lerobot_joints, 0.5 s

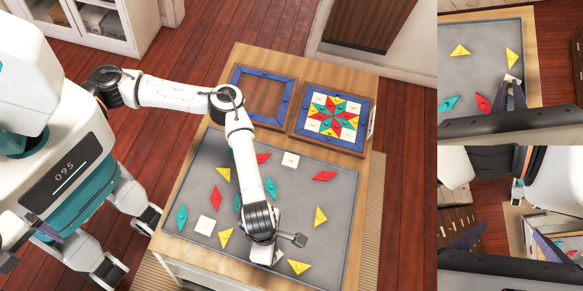R joints 123 51 -70 135 -41 104 -85, 213 -181 226, 0 0 -100, 0 100 0, 128. L joints 91 26 -90 74 -104 85 68, 618 177 35, 24 9 -97, 34 -94 0, 13. Torso joints 313. Base. Camera 599 -67 936, -28 42 -86, 83 56 1
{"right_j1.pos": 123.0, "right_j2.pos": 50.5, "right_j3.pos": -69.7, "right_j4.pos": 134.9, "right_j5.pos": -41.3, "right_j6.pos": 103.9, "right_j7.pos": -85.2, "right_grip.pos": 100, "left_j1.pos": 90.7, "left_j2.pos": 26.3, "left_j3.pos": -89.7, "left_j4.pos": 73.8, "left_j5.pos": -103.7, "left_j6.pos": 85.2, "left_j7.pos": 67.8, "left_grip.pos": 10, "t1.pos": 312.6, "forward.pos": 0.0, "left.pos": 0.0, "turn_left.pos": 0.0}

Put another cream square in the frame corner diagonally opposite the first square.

{"right_j1.pos": 123.1, "right_j2.pos": 50.5, "right_j3.pos": -69.7, "right_j4.pos": 134.9, "right_j5.pos": -41.2, "right_j6.pos": 103.9, "right_j7.pos": -85.2, "right_grip.pos": 100, "left_j1.pos": 95.0, "left_j2.pos": 37.9, "left_j3.pos": -87.7, "left_j4.pos": 84.6, "left_j5.pos": -100.6, "left_j6.pos": 90.4, "left_j7.pos": 69.4, "left_grip.pos": 6, "t1.pos": 312.6, "forward.pos": 0.0, "left.pos": 0.0, "turn_left.pos": 0.0}
